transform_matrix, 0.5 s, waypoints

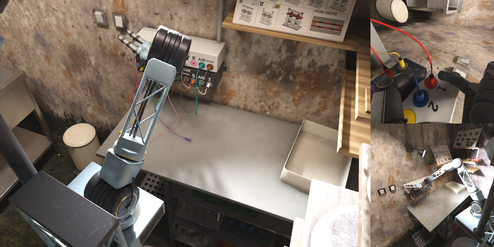R 777 465 352, 21 86 -46, -8 48 87, 26, tips 0 -26 158, 30 125 157, 0 23 160, -30 121 160. Base. Camera -249 -486 1239, 59 37 -72, 52 -85 -2
matrix: -0.974 -0.082 0.212 0.777 0.147 0.483 0.863 0.465 -0.173 0.872 -0.459 0.352; gripper: 0.026; thumb: 0.000 -0.026 0.158; index: 0.030 0.125 0.157; middle: 0.000 0.023 0.160; ring: -0.030 0.121 0.160
base: 0.000 0.000 0.000

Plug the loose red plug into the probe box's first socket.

matrix: -0.967 -0.056 0.247 0.657 0.182 0.523 0.832 0.426 -0.175 0.850 -0.496 0.385; gripper: 0.024; thumb: 0.000 -0.025 0.158; ring: -0.030 0.125 0.157
